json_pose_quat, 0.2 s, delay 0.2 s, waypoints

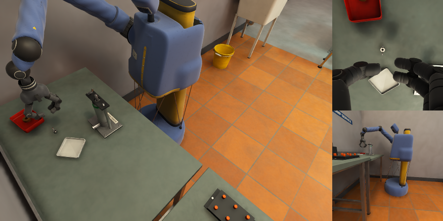R 754 111 951, -1 -1 -100, -99 -14 1, 24, tips 0 -25 158, 15 22 159, -15 22 159. Base. Camera 689 932 1697, -42 -50 -76, -79 61 4
{"arm": {"position": [0.754, 0.111, 0.951], "rotation": [0.005, 0.755, -0.655, -0.001], "gripper": 0.024, "thumb": [0.000, -0.025, 0.158], "index": [0.015, 0.022, 0.159], "middle": [-0.015, 0.022, 0.159]}, "base": [0.000, 0.000, 0.000]}

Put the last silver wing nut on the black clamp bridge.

{"arm": {"position": [0.774, 0.112, 0.895], "rotation": [0.004, 0.755, -0.655, 0.002], "gripper": 0.026, "index": [0.015, 0.024, 0.160], "middle": [-0.015, 0.024, 0.160]}, "base": [0.000, 0.000, 0.001]}
